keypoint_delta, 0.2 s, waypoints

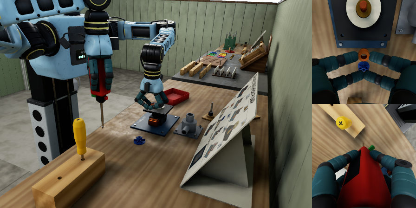R -143 204 606, 1 100 3, -35 -2 94, 17, tips 19 -16 129, 19 17 130, -19 18 130, -19 -17 130. L -3 379 830, 0 100 1, 91 1 -41, 13, tips 19 14 109, 19 -15 109, -19 -7 108, -19 6 108. Base. Camera 1326, 2 39 92, 100 -5 0

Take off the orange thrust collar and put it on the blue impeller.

R500499500494499514505500485t499528483i502458469m500457469r500543468 L476534450490499504513499493t500497498i500504498m500503498r500498499 B500500500
